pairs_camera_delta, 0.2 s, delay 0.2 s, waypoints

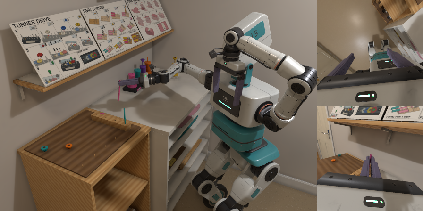R -223 -132 1597, -99 13 -1, -8 -48 88, 6. L 289 -42 1174, 0 88 48, -45 -43 78, 128. Base. Camera 876, 0 -88 -48

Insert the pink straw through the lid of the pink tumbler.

R: position x=+21 y=-53 z=+87 rotation rx=+0.1 ry=+6.5 rz=+6.4 grip=-6 | L: position x=+0 y=+0 z=+0 rotation rx=-0.1 ry=+0.0 rz=+0.0 | base forward=-1 left=+0 turn_left=+0.0
